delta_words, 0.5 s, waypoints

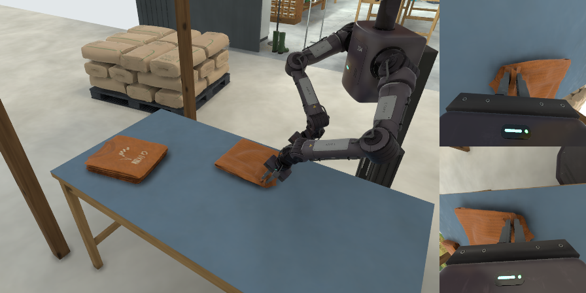R 342 916 1252, -41 87 29, 71 50 -50, 6. L 201 916 1064, -41 87 29, -71 -50 50, 15. Base. Camera 962, -1 57 82, 100 1 0

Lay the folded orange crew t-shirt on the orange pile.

R right 2 up 2 near 1 tipaway 0 open 19 L right 2 up 2 near 2 tipaway 0 open 11 B501500500
